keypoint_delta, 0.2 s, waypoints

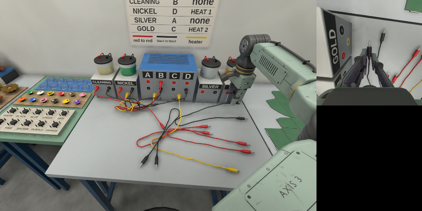R 335 422 509, 4 100 1, 4 1 -100, 11. Base. Camera 1300, 0 66 75, 100 0 0

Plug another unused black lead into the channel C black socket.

R449471499493501491505501514 B500500500
